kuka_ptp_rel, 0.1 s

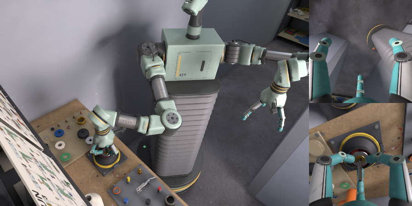R joints 71 -14 81 115 60 128 47, 377 -433 50, 0 0 -100, 98 -19 0, 31, tips 0 -24 133, 20 11 132, -20 11 132. L joints 109 51 -86 118 -115 126 -65, 404 240 261, 0 0 -100, 0 -100 0, 142, tips 0 82 147, 71 -41 147, -71 -41 147. Torso joints 385. Base. Camera 974 -329 929, -71 13 -69, 12 99 5

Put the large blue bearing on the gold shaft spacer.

R: PTP_REL {A1 3.00, A2 0.61, A3 -0.32, A4 0.04, A5 -3.04, A6 -0.22, A7 -1.06}
R: GRIP(32.3)
R: SET_thumb({thumb_x 0.0, thumb_y -1.1, thumb_z 0.0})
R: SET_index({index_x 1.6, index_y 1.6, index_z 1.0})
R: SET_middle({middle_x -1.1, middle_y 1.2, middle_z 1.1})
